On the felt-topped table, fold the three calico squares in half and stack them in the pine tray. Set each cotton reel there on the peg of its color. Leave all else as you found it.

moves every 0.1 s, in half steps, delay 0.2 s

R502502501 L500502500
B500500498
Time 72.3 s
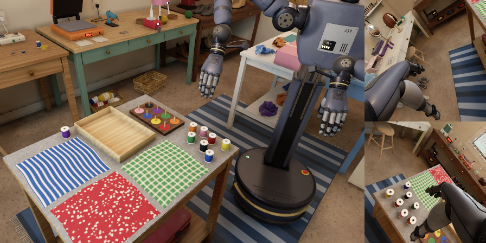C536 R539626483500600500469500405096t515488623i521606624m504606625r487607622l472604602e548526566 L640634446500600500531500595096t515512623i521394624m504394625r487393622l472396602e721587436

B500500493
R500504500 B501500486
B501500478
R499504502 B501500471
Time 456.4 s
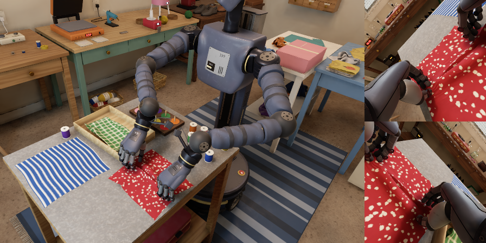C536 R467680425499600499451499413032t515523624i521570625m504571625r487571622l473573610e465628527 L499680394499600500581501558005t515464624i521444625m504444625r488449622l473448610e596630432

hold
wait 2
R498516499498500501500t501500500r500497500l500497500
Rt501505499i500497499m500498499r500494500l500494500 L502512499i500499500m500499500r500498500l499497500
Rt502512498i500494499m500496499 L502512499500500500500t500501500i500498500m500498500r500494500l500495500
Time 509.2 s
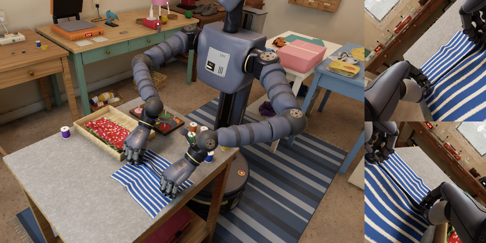C536 R469678427493599487453486413000t516543622i522557626m504556624r488552622l473553610e460627531 L500678395488599492581514557000t516455622i521442625m504444624r487448622l473447609e604626431

R499460502l500499500 L501460502
R501458504 L501460504
R502460507t502516493m500495498r500499500 L501458504500498500500
R500460506500498500500i499485494 L502460507e507472498
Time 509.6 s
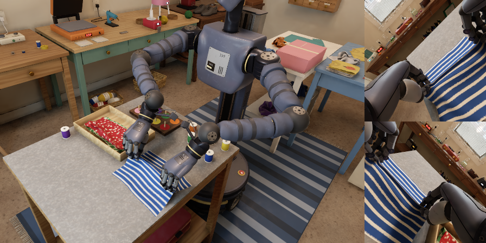C536 R469669427493599487453485413000t516543622i521557626m504556624r488551622l473553610e458621532 L501669396488599492581514557000t516455622i521442625m504444624r487448622l473447609e605622431

R502460507 L504460509
R502460509 L503460511
R501460511501498498500 L503462511500498500500
R501462511 L503462511
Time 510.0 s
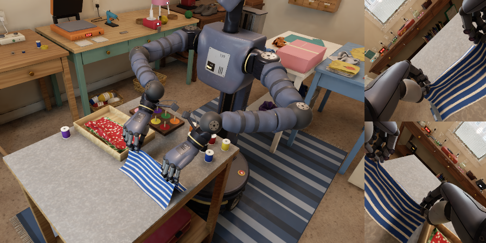C536 R469661428493599487454485413000t515543622i520557626m504556625r488550622l473552610e457618533 L501661397488599492580514558000t516455622i521442625m504444624r487448622l473447609e606618431

R499462510500498500500e492470506 L503462513500498500500
R501464513e489466509 L504462516
R500462515e491472510 L504462518500498500500
R500464516500498500500e491478510 L501464519
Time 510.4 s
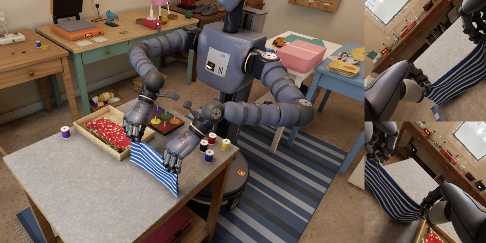C536 R470652430494599487455486412000t515543622i520557626m504556625r488550622l473552610e455614534 L502652400488599492580514559000t516455622i521442625m504444624r487448622l473447609e607615430

R497464518e488476515 L499464518500498500500
R499468520500498500500 L501468521501498498500
R499472518500498500500 L501472521
R500478515 L501478519500498500500
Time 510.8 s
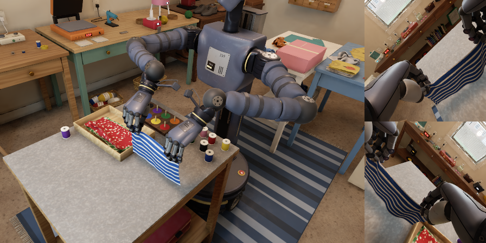C536 R469644434494599487456485412000t515543622i520557626m504556625r488550622l473552610e452609537 L502644403488599492579514560000t516455622i521442625m504444624r487448622l473447609e607612430

R497482512502498501500 L500482515
R497486510 L499486510
R500490508 L500490508
hold
